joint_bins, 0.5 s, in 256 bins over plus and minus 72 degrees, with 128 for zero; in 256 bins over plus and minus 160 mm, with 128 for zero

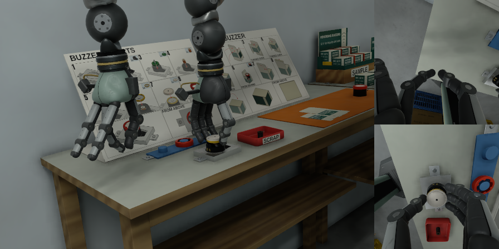R joints 79 6 -121 88 -58 -12 -172, 442 -8 48, 2 -1 -100, 96 -28 2, 39, tips 0 -29 145, 23 25 147, 0 28 147, -23 25 146. L joints 83 38 -115 93 -61 -7 -125, 504 228 95, -1 0 -100, -1 -100 0, 4, tips 0 12 145, 23 -101 130, 0 -10 147, -23 -101 131. Torso joints 882. Base. Camera -58 764 318, 58 -78 -25, -81 -58 -9

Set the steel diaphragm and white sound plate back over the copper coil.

128 127 127 127 129 128 128 48 128 128 128 128 128 128 128 128 128 128 128 128 128 128 128 128 128 128 128 8 128 128 128 128 128 128 128 128 128 128 128 128 128 128 128 128
